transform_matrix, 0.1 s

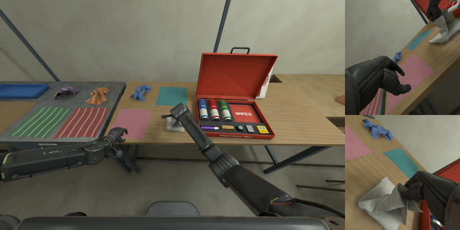R 601 -17 77, 6 0 -100, 100 0 6, 0, tips 10 35 105, 15 44 106, 4 43 108, -10 36 101, -23 40 92. L 456 261 91, 34 -5 -94, -93 15 -34, 15, tips 13 -20 105, 13 -59 105, 5 -37 62, -8 -34 56, -18 -33 50. Base. Head 0 49. Camera 132 2 642, 66 0 -75, 0 -100 0
right matrix: -0.004 0.998 0.056 0.601 1.000 0.004 0.002 -0.017 0.002 0.056 -0.998 0.077; gripper: 0.000; thumb: 0.010 0.035 0.105; index: 0.015 0.044 0.106; middle: 0.004 0.043 0.108; ring: -0.010 0.036 0.101; little: -0.023 0.040 0.092
left matrix: -0.164 -0.927 0.337 0.456 -0.986 0.155 -0.054 0.261 -0.002 -0.341 -0.940 0.091; gripper: 0.015; thumb: 0.013 -0.020 0.105; index: 0.013 -0.059 0.105; middle: 0.005 -0.037 0.062; ring: -0.008 -0.034 0.056; little: -0.018 -0.033 0.050
base: 0.000 0.000 0.000
head: 0.002 0.851

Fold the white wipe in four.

right matrix: 0.013 0.998 -0.059 0.620 1.000 -0.013 0.001 -0.019 0.000 -0.059 -0.998 0.062; thumb: 0.015 0.059 0.096; index: 0.017 0.029 0.100; middle: 0.004 0.033 0.102; ring: -0.010 0.037 0.101
left little: -0.018 -0.033 0.049
head: 0.004 0.850
